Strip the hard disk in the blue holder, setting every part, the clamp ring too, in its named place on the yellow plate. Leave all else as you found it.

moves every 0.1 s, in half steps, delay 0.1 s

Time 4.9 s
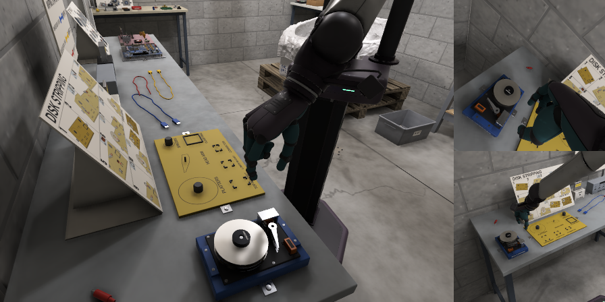C534 R519570344500600501411500455028t515517624i515576626m506543574r490540566l479539560e587460411

R507576486498514501500
R503554497498512501500
R501528502
R501512502500504500500
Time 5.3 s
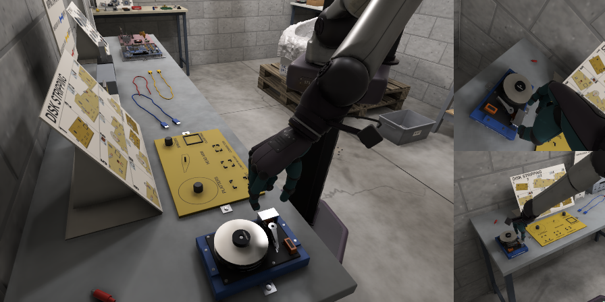C534 R520583341500600500408500462028t515517624i515576626m506543574r490540566l479539560e593472400

hold
hold
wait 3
R498498505
R499496507
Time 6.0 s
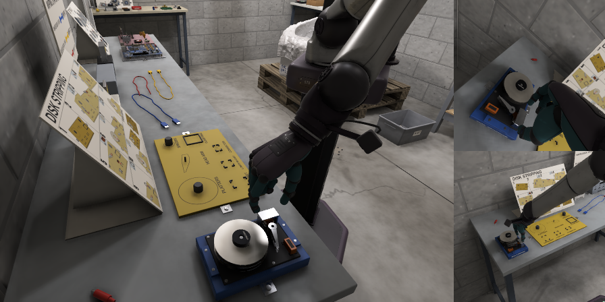C534 R520584341500600500407500463028t515517624i515576626m506543574r490540566l479539560e593473399

hold
hold
hold
R499506503
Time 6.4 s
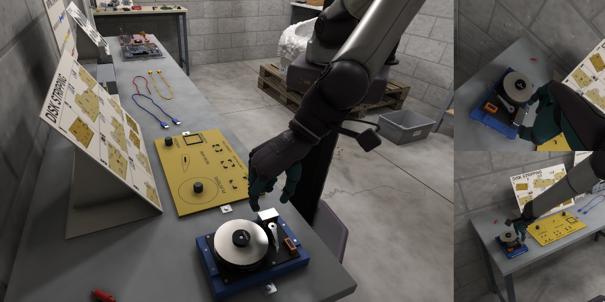C534 R520584342500600500407500463028t515517624i515576626m506543574r490540566l479539560e593473399

R499514503
R499524503
R499528503
R500530504
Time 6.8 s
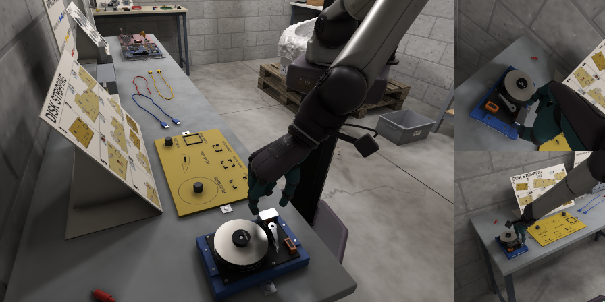C534 R520587342500600500407500463028t515517624i515576626m506543574r490540566l479539560e593474398

R500530504
R499526503
R499520503
R499512503
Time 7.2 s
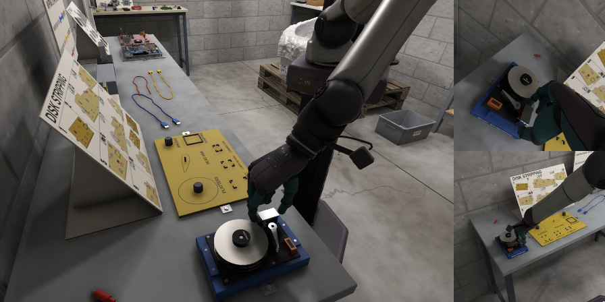C534 R520592342500600500407500463028t515517624i515576626m506543574r490540566l479539560e593478395

hold
hold
Rt500506500i500494500
hold
Rt500505500i500494500
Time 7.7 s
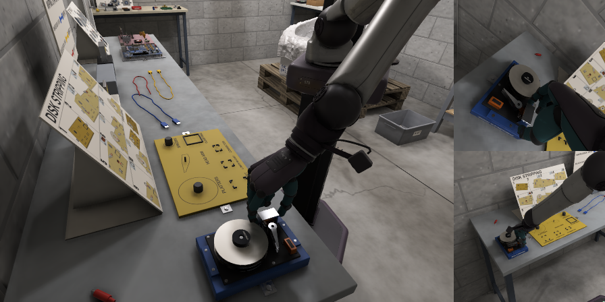C534 R520593342500600500407500463026t515518624i515575626m506543574r490540566l479539560e594479394

Rt500501500i500499500
Rt501510498i501489497m500500499r500500499l500500499
Rt502521495i503478494m500500497r500500497l500500497
Rt503528491i504471490l501500497
Rm500500497r500500497
Rt503528491i504471490m500500497r500500497l501501498
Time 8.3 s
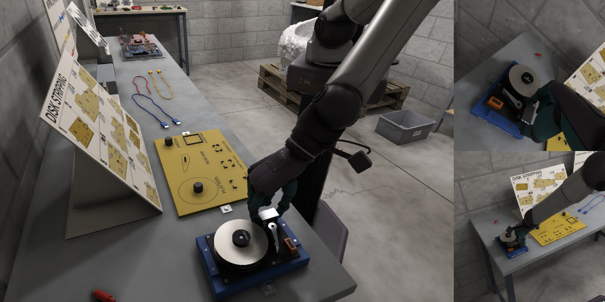C534 R520593342500600500407500463018t515523624i515570625m506543572r490540564l479539557e594479394

Rm500500497l500500498
Rm500500497r500500497l500500498
Rm500500497r500500497l500500498
hold
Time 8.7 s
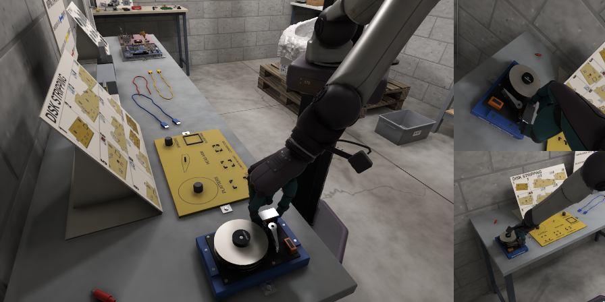C534 R520593342500600500407500463018t515524624i514570625m506543568r491540561l479540555e593479394

R498496505t503528491m500500497r499501498l500501498
R499494507
R497492508
R496490511m500501499r500501498l500501499
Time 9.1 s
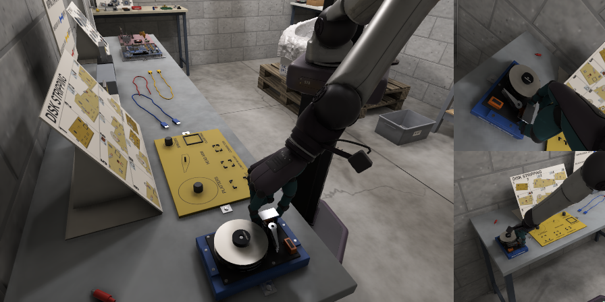C534 R520593342500600500407500463018t515524624i514570625m506543564r490541558l479541552e593479394

R496486511
R498484510
R496476511t502528491m500501499r500502499
R495468518
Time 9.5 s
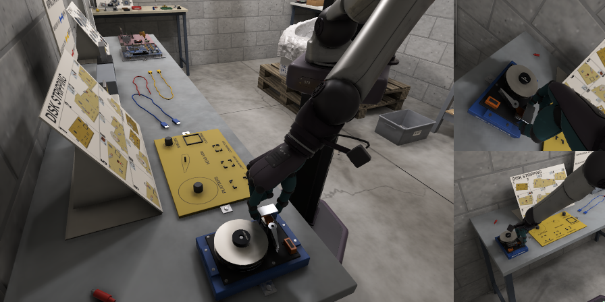C534 R520591343500600500407500463019t515524624i514570625m506544563r490542556l478542551e593477395

R488466538
R480472561
R473484588
R466494608
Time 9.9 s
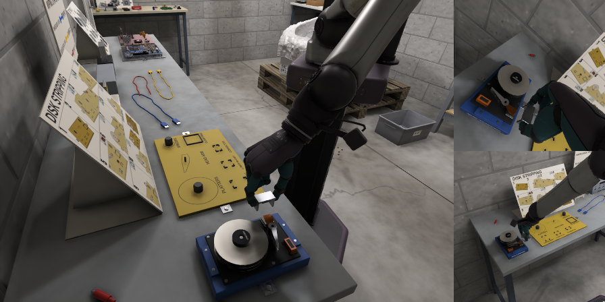C534 R518586348500600500407500463019t515524624i514570625m506545562r490543556l478542551e592472399

R464506620
R464516618
R469532600
R476542576
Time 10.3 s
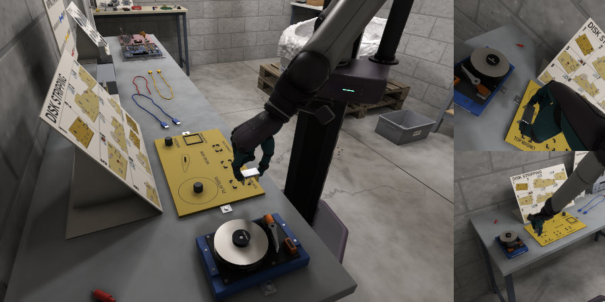C534 R512587367500600500407500463019t515524624i514570625m506545562r490543556l478542551e586466404

R486546548
R492542527
R498526512
R501512506
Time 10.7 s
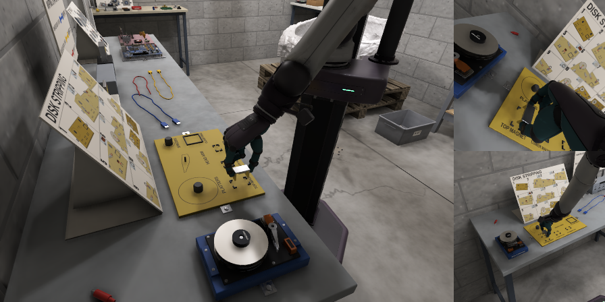C534 R508594377500600500407500463019t515524624i514570625m506545562r490543556l478542551e581469400

hold
hold
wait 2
R498500501
R496502502
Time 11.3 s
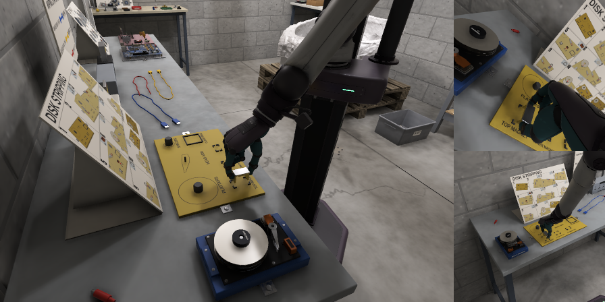C534 R509596378500600500407500463019t515524624i514570625m506545562r490543556l478542551e581471399

R497506503
R499510503
R499510503
R499508503
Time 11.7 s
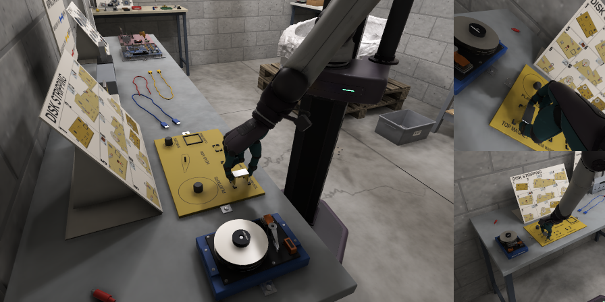C534 R508598378500600500407500463019t515524624i514570625m506545562r490543556l478542551e580472398

R499506503
hold
hold
hold
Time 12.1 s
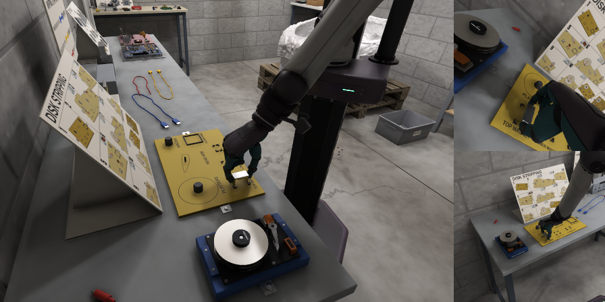C534 R508599378500600500407500463019t515524624i514570625m506545562r490543556l478542551e580473397

Rt500515497i502485497
Rt501500500i500499500
Rt500498500i500502500
Rt500496500i500504500
Rt500494500i500506500m500499503r500499502l500499501
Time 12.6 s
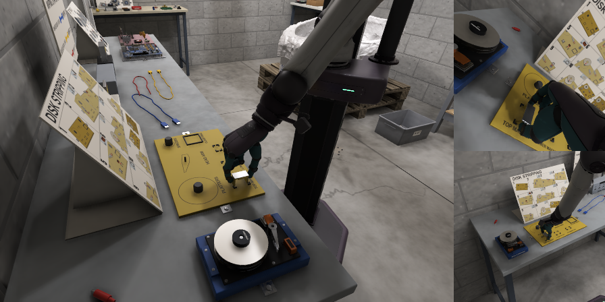C534 R508599378500600500407500463022t515522624i514572625m506545562r490543556l478542551e580473397

Ri501505500m500499506r500496503l500498504
Rt501497500i501502500r500499505l500499503
Rt501500500i501499500m500500506r500499504l501499506
R499494503i500499500m500500506
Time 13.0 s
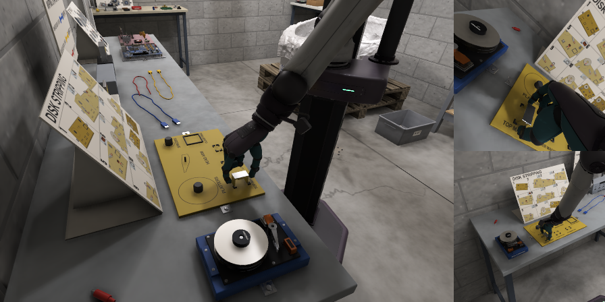C534 R508599378500600500407500463030t515516624i515578625m506544568r490541560l478540555e580473397

R499482503r500501504l501499504
R500464500r500501503
R503446497499506498500m500500501r500500502
R507440480500514500500t500511500i500488500r500499502
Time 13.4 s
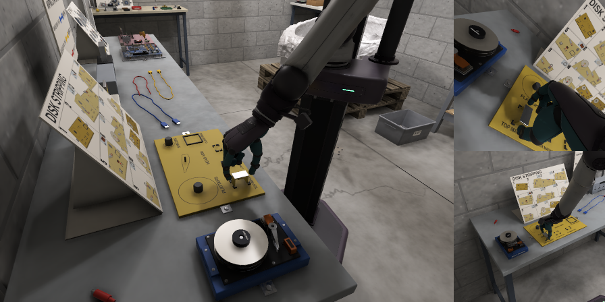C534 R508596378500600500407500463029t515517624i515577625m506544573r490541564l479539559e580471399

R513440455500524500500t500507499i501493499r500499501
R521452428500532500500t500503500i500496500r500500501
R527468410500540500500t500503500i500496500
R530484402500544500500t500502500i500497500e571556467
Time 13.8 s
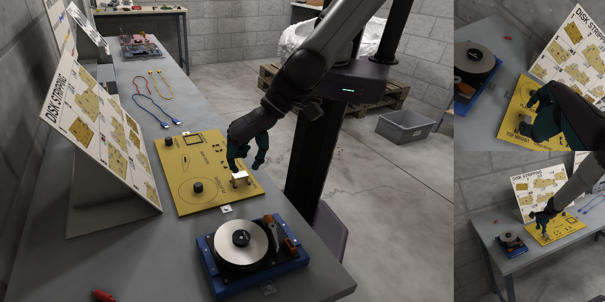C534 R511585369500600500402500478018t515524624i515570625m506544574r490540566l479539560e589468403

R533492399500544500500t500504500i500496500e557568460
R531496400500546500500t500505499i500494499e541572458
R530500402500546500500t501515496i502484495m500500497r500500498l500500498
R527504410500546500500t500503499i500496499m500499500r499500500l500501500
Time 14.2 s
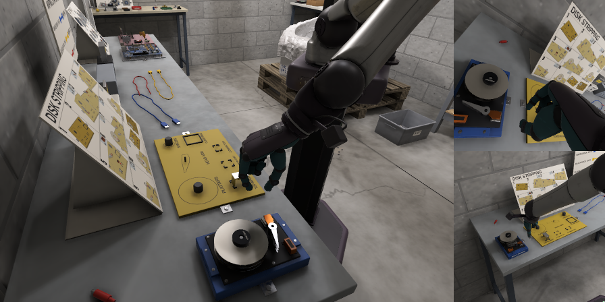C534 R516584353500600500400500502012t515528624i515565625m506544574r490541566l479539560e600478397

R523508423500542500500t501508498i501493498m500500498r500500498l500501498
R518510440500540500500t499493503i498510503m500500502r500500501l500500501
R513514460500536500500
R508514477500526500500t499493502i499508502
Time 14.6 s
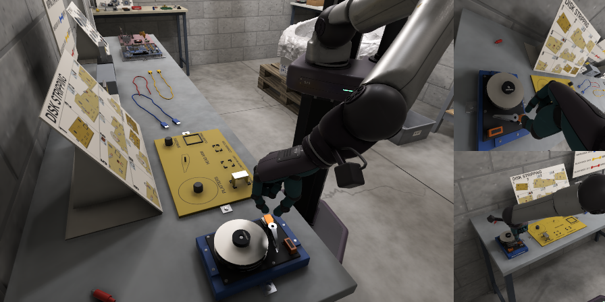C534 R521586337500600500405500531004t515533624i516560624m506544573r490540565l479539559e602491389

Rr500500501
hold
R501498502
hold
hold
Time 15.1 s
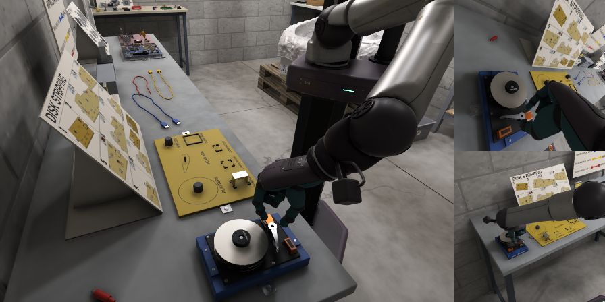C534 R521587335500600500408499539011t515528625i515565625m506544574r490540566l479539560e600496387

R499506503
R499512503
R497520503
R499524503
R499524503
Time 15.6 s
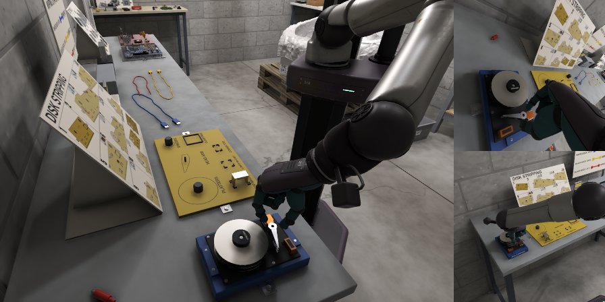C534 R521589335500600500408500539011t515528625i515565625m506544574r490540566l479539560e600497386

R499518503
R499510503497502499500
hold
hold
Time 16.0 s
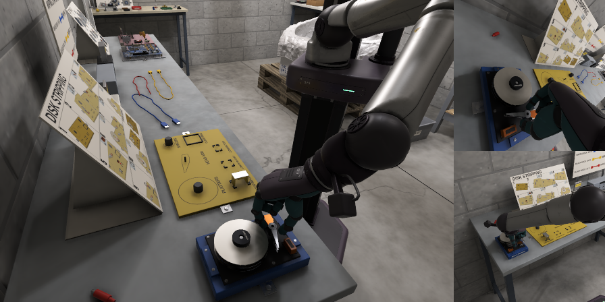C534 R521593335500600500408500539011t515528625i515565625m506544574r490540566l479539560e600499385

R499498503500500500500t500506500i500495500
hold
Rt500506500i500495500
Ri500498500
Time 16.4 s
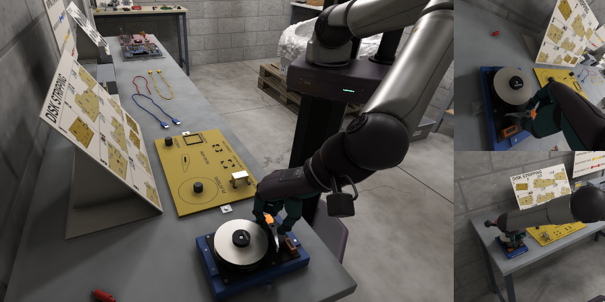C534 R521593335500600500408500540005t515532625i515562626m506544574r490540566l479539560e600499385

Rt501504498i501495498m500500499r500500499
Rt501508497i502491497m500500497r500500497l501500497
Rt501509497
Rm500500497r500500497
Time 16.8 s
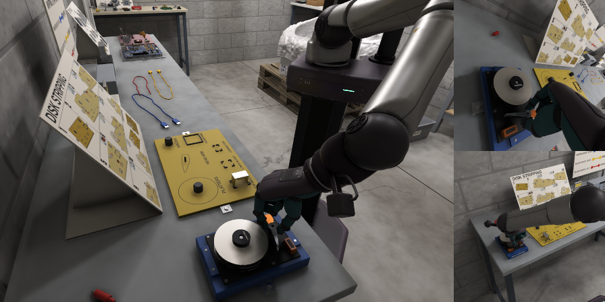C534 R521593335500600500408500540003t515534624i516560625m506544573r490540565l479539559e600499385

Rt501508498m500500497r500500497l501500497
Rm500500497r500500497
Rm500500497r500500497l500500498
Rm500500497r500500497l500500498
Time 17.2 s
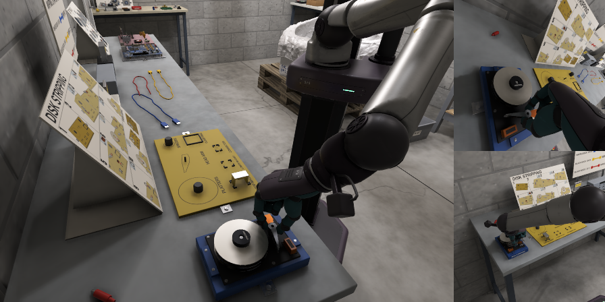C534 R521593335500600500408500540003t515534624i516560625m507544570r490540561l479539555e600499385

hold
R499492503m500500497r500501498l500501498
R499484503
R499476503
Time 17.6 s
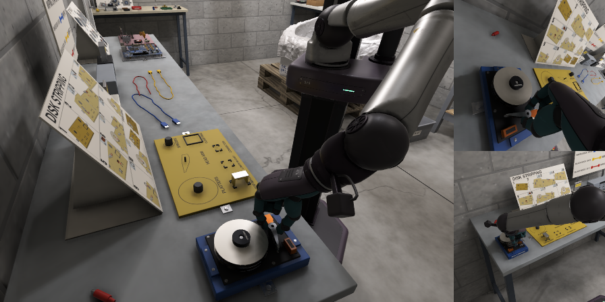C534 R521593335500600500408500540003t515534624i516560625m507544566r491540558l479539553e600499385

R499472503m500501498r499501499l500501499
R495468509
R488464518
R473468538r500501499l500501499
